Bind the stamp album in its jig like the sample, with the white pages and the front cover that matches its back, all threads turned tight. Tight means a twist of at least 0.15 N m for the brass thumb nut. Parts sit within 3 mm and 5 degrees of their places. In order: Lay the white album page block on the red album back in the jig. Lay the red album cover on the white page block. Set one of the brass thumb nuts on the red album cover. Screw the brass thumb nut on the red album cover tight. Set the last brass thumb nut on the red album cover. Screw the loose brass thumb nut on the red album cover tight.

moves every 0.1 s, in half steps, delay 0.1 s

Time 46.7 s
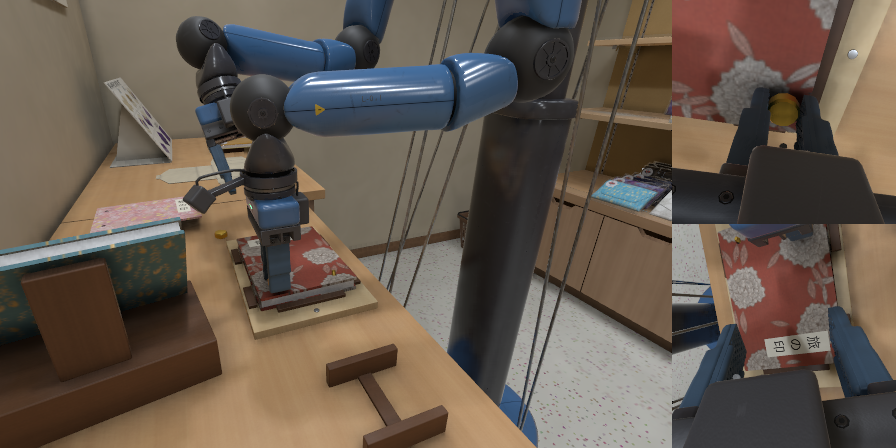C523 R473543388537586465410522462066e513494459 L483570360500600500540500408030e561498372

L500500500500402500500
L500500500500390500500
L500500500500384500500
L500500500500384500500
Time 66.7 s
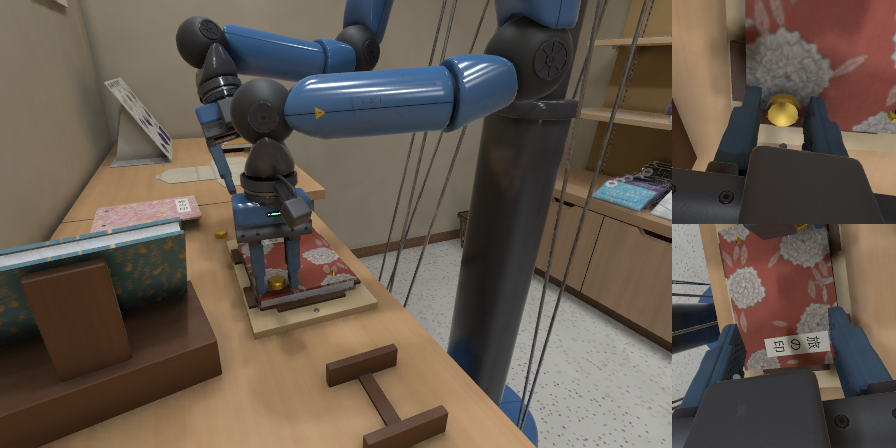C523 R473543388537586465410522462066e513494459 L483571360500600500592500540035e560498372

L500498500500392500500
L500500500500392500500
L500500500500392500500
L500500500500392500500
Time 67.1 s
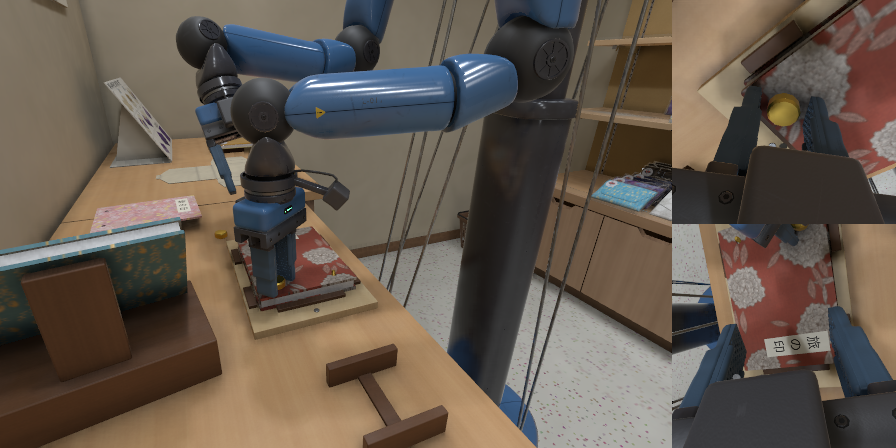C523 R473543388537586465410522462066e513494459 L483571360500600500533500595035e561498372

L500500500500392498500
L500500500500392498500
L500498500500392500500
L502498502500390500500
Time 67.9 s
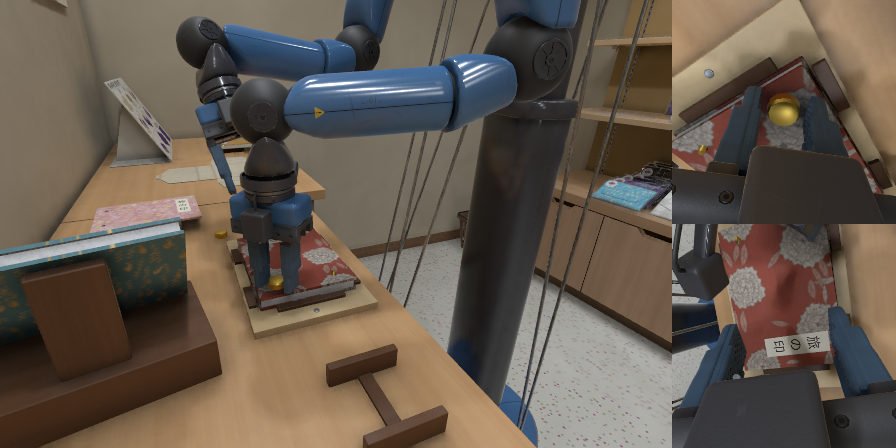C523 R473543388537586465410522462066e513494459 L483571360500600500403500524035e560498372

L500500500498422500500
L500498500500452500500
L500498500500476500500
hold
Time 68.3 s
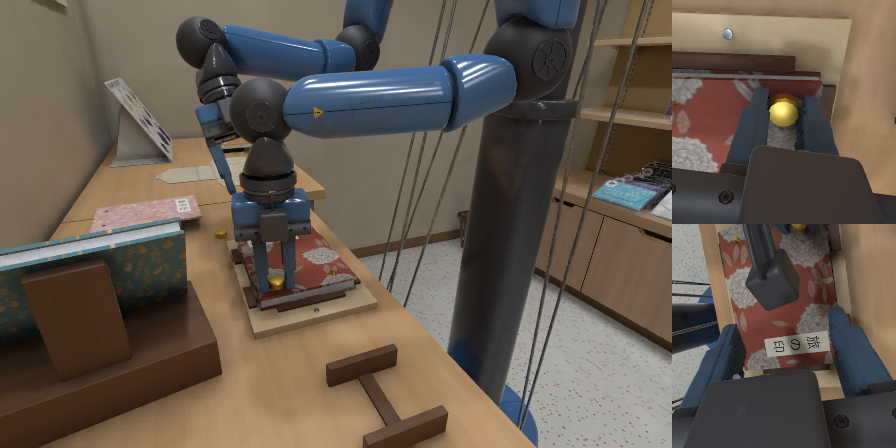C523 R473543388537586465410522462066e513494459 L483571360501600500404500474024e560498372

hold
hold
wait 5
L500498500500540500500
L500498500500582500500
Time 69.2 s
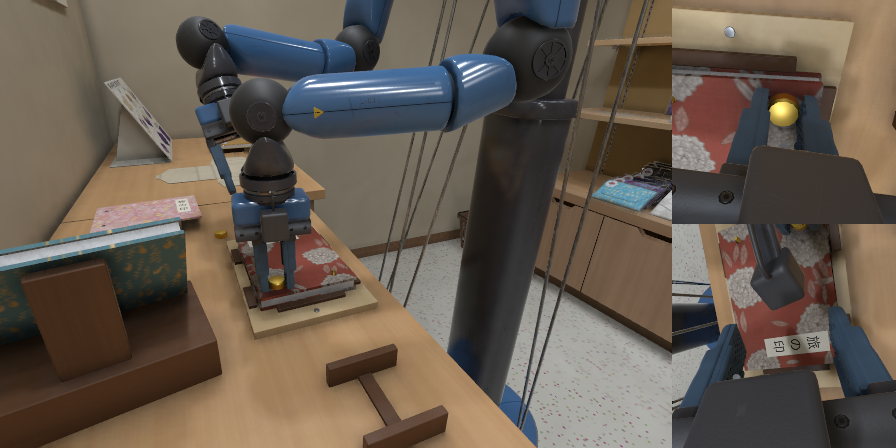C523 R473543388537586465410522462066e513494459 L483571360501600500404500473024e560498372

L500498500502596500500
L500498500502596500500
L500498500500596500500
L500498500500594500500
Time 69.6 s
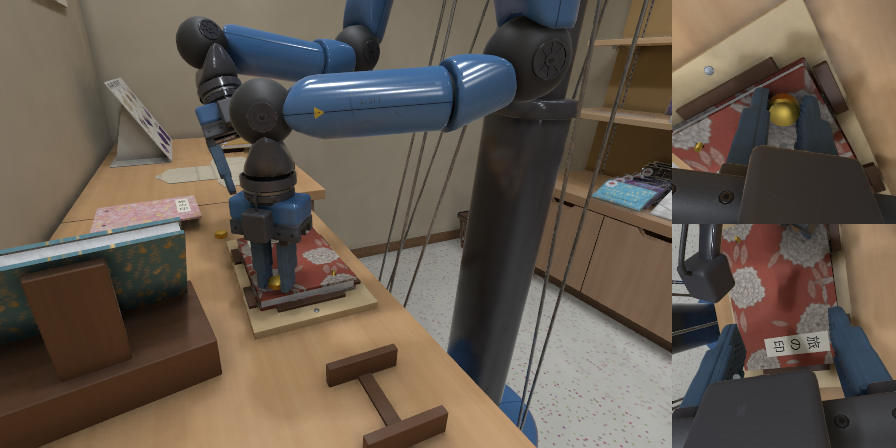C523 R473543388537586465410522462066e513494459 L483571360500600500408500538024e560498372

L500498500500596500500
L500498500500594500500
L502498500500584500500
L502498500500574500500
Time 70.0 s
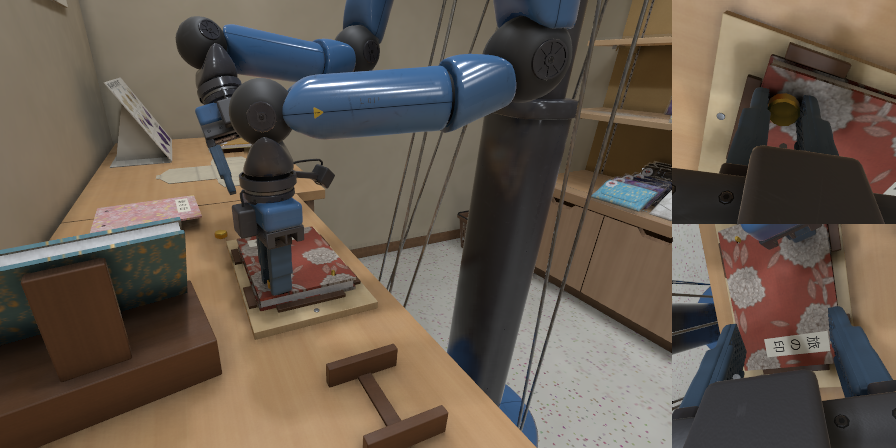C523 R473543388537586465410522462066e513494459 L483571360500600500456500590024e560498372

L500498500500570500500
L500498500500568500500
L500498500500568500500
L500498500502568500500
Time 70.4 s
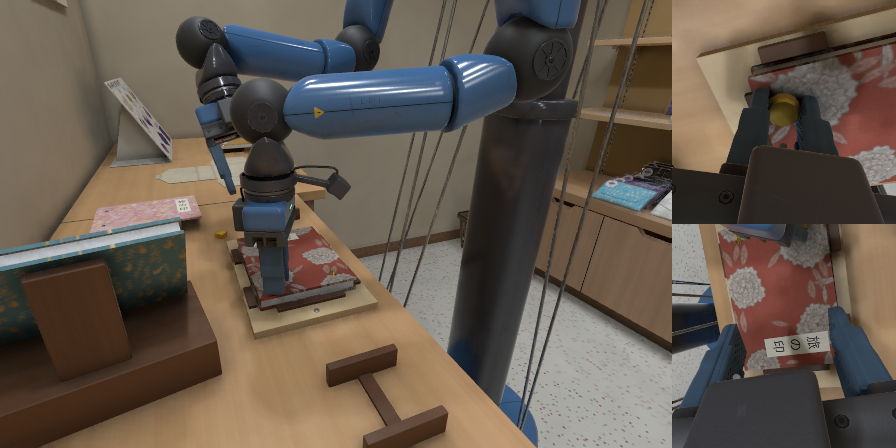C523 R473543388537586465410522462066e513494459 L483571360500600500509500600024e560498372

L500498500502568500500
L500498500500568500500
L500498500500570500500
L502498500500570500500
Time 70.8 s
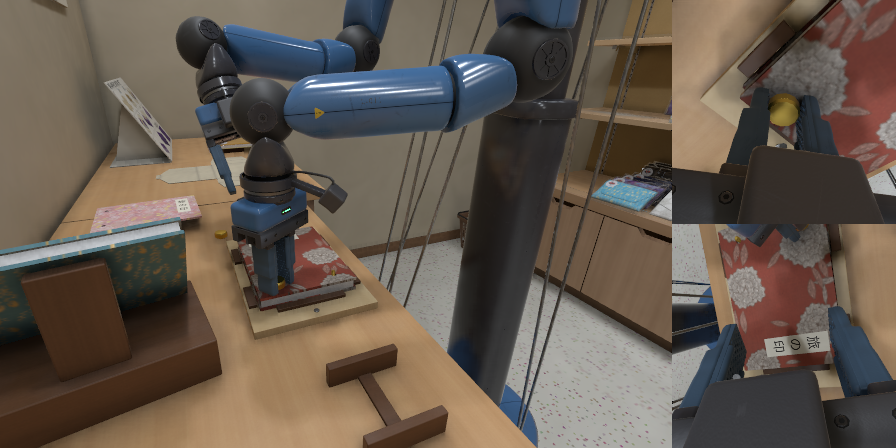C523 R473543388537586465410522462066e513494459 L483571360500600500557500582024e560498372

L502498500500568500500
L502498502500568500500
L502498502500570500500
L502498502500570500500
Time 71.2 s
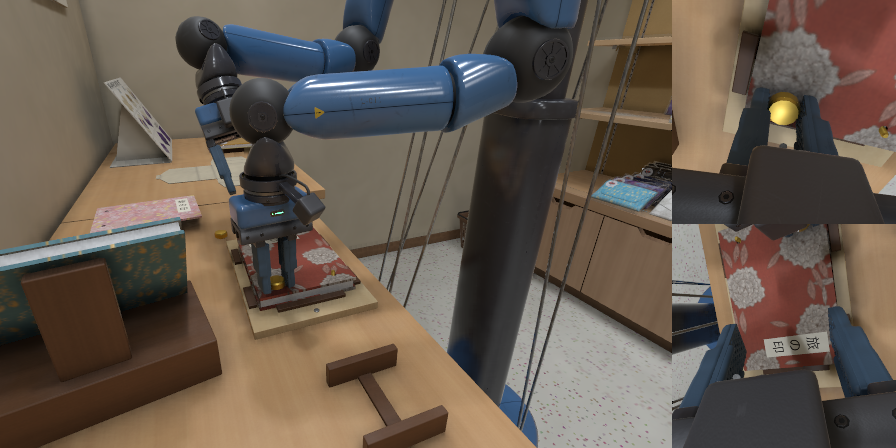C523 R473543388537586465410522462066e513494459 L482571360500600500591500542024e560498372

L502498500500570500500
L502498500500568500500
L502498500500550500500
L502500500500532498500
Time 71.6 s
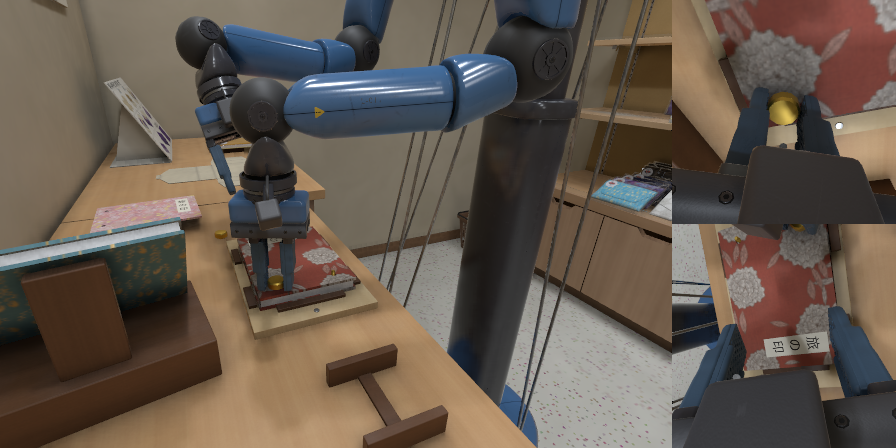C523 R473543388537586465410522462066e513494459 L482571360500600500600500492025e561498372

L502500500500526498500
L502500500500524500500
L502500500500522500500
L502500500500526500500
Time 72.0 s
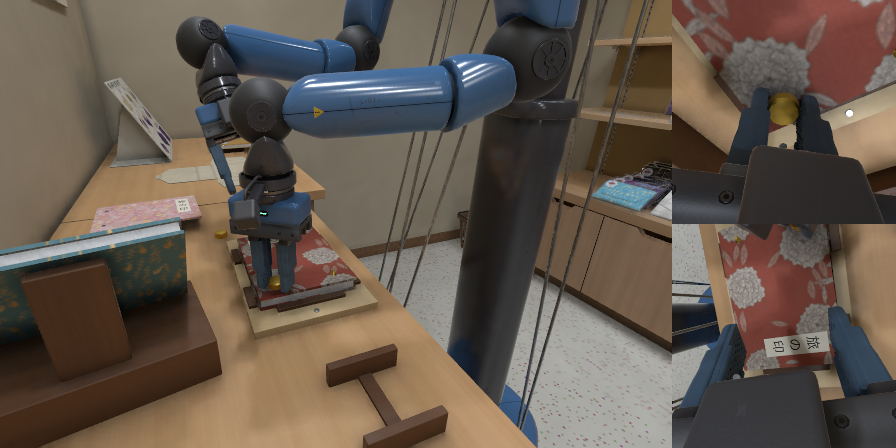C523 R473543388537586465410522462066e513494459 L482571360500600500596500470024e560498372

L502500500500542500500
L502500500500556500500
L502498500500550500500
L502498500500534500500
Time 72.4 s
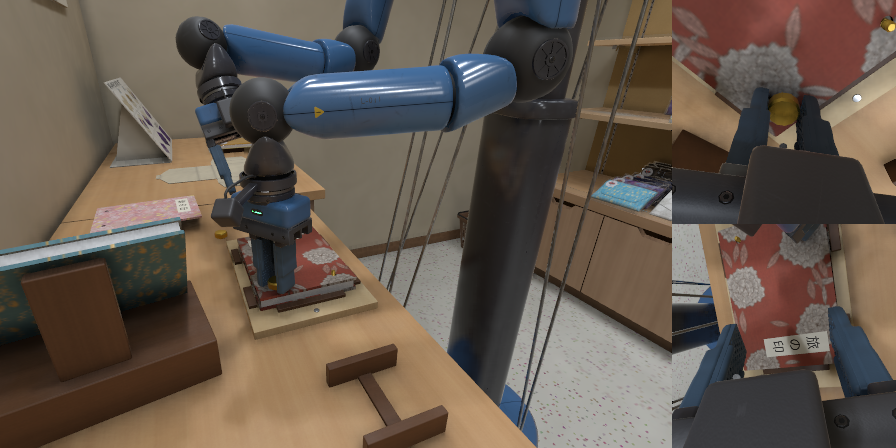C523 R473543388537586465410522462066e513494459 L482571360500600500583500444025e560498372

L502500500500526500500
L500500500500524500500
L500500500500524500500
L500500500500526500500
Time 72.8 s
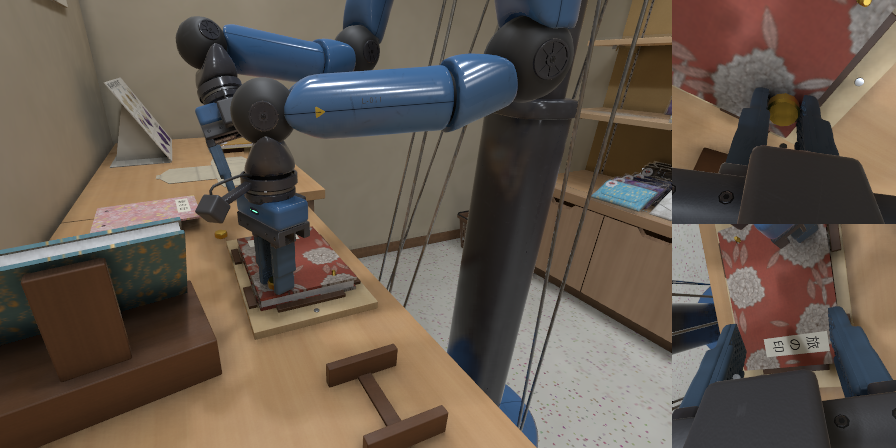C523 R473543388537586465410522462066e513494459 L483571360500600500568500427024e561498372

L500498500500542500500
L500498500500556500500
L500500500500538500500
L500500500500514500500
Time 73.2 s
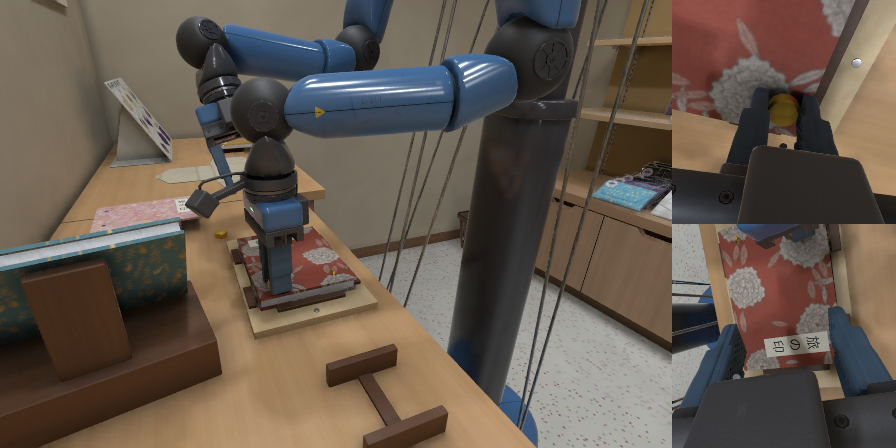C523 R473543388537586465410522462066e513494459 L483571360500600500543500410024e561498372

hold
hold
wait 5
L500500500500500500512
L500500500500492500500
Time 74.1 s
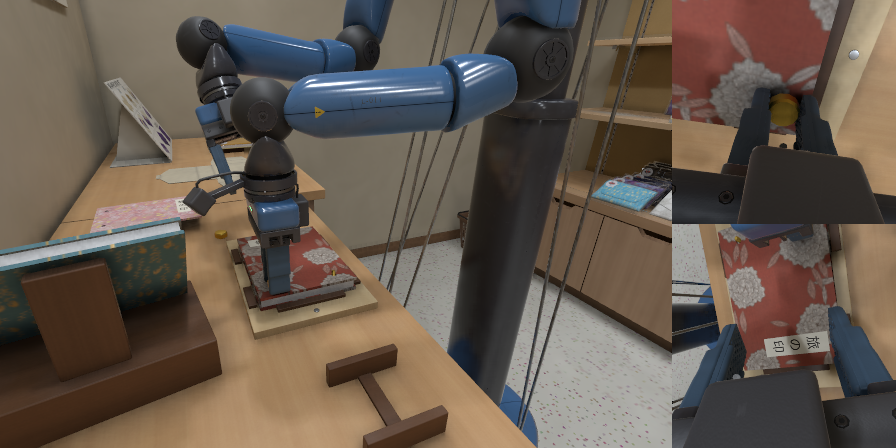C523 R473543388537586465410522462066e513494459 L483571360500600500538500407023e560498372

L500500500500460500500
L500500500500426500500
L500500500500406500500
L500500500500394500500
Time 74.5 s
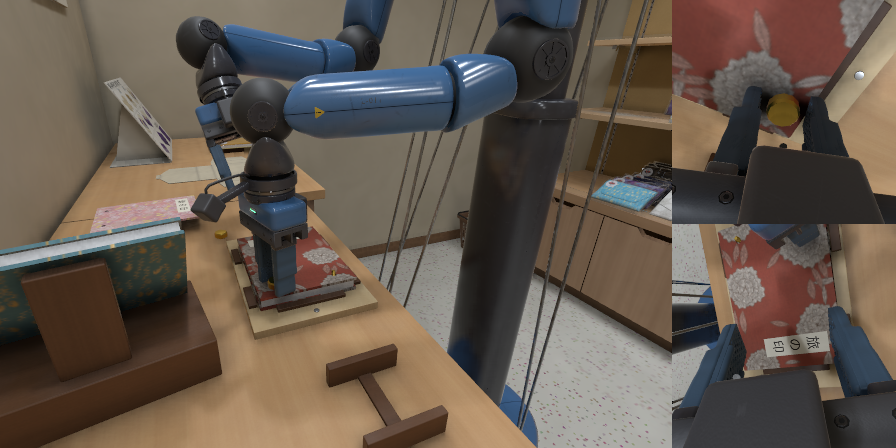C523 R473543388537586465410522462066e513494459 L483571360500600500570500428035e560498372

L500500500500390500500
L500500500500388500500
L500500500500388500500
L500500500500390500500
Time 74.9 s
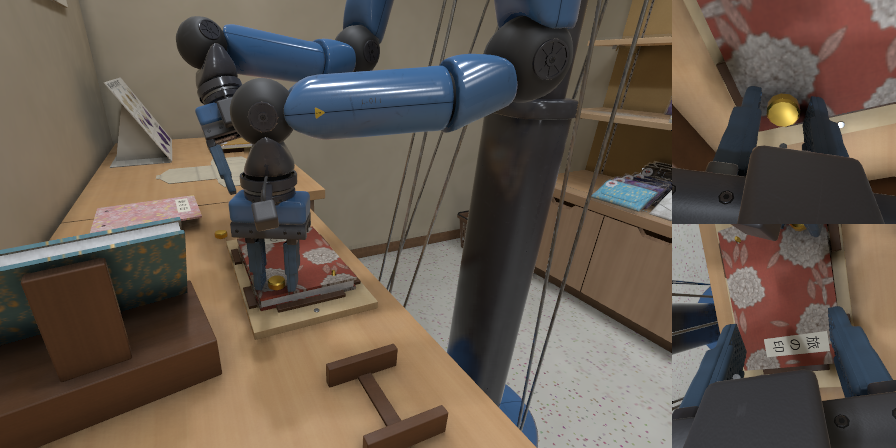C523 R473543388537586465410522462066e513494459 L483571360500600500600500504035e560498372

L500500500500390500500
L502498500500388500500
L502498500500388500500
L500500500500394500475
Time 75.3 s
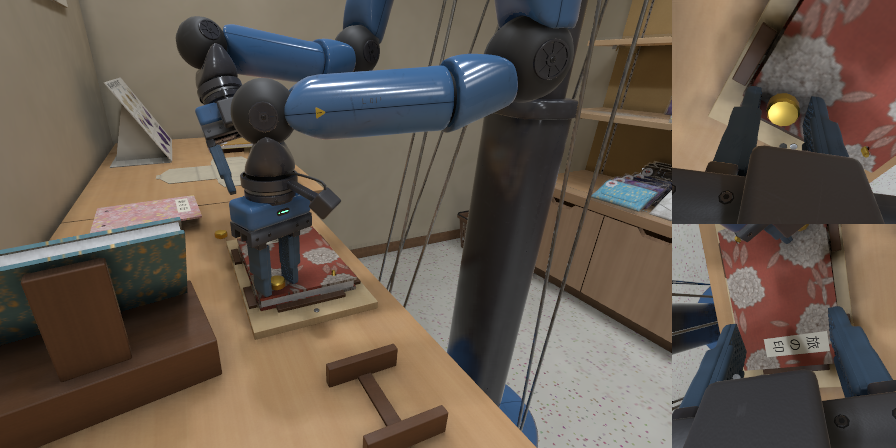C523 R473543388537586465410522462066e513494459 L483571360500600500563500578035e561498372

L500500500500420500500
L500500500500450500500
L500500500500474498500
hold
